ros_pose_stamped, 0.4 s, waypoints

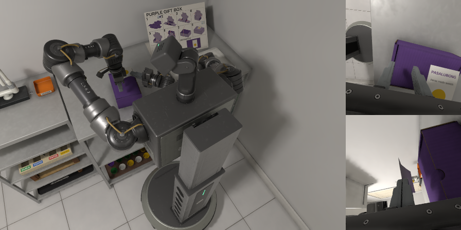R 536 4 144, 80 60 -1, -1 0 -100, 0. L 483 109 148, 0 0 -100, 98 -20 0, 38. Base. Camera -370 346 1091, 47 -33 -82, -54 -84 3
right_pose: {position: {x: 0.5361, y: 0.0045, z: 0.1437}, orientation: {x: -0.635, y: 0.318, z: -0.313, w: 0.630}}
right_gripper: {position: 0.0002}
left_pose: {position: {x: 0.4830, y: 0.1093, z: 0.1485}, orientation: {x: -0.774, y: -0.634, z: -0.002, w: 0.001}}
left_gripper: {position: 0.0380}
base: {forward: 0.0000, left: 0.0000, turn_left: 0.000}

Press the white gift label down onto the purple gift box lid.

right_pose: {position: {x: 0.5376, y: 0.0113, z: 0.1446}, orientation: {x: -0.633, y: 0.318, z: -0.317, w: 0.631}}
right_gripper: {position: 0.0019}
left_pose: {position: {x: 0.4826, y: 0.1082, z: 0.1487}, orientation: {x: -0.774, y: -0.634, z: -0.002, w: 0.001}}
